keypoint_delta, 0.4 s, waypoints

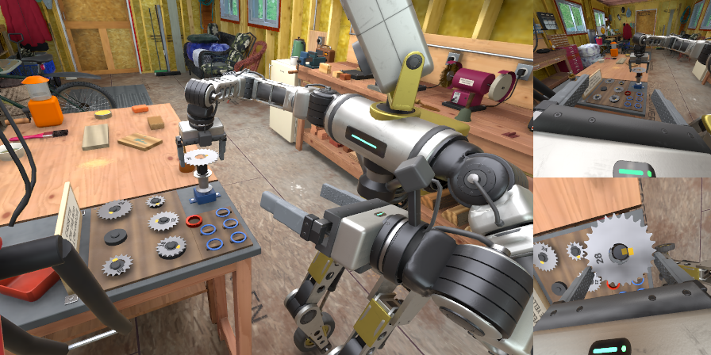R -179 400 772, -10 97 20, 90 0 43, 105. L 54 225 328, -65 7 76, 74 27 61, 110. Base. Camera 549, 1 51 86, 100 -2 0

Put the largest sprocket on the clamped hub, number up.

R501507501510500504492499496 L500500500 B500500500
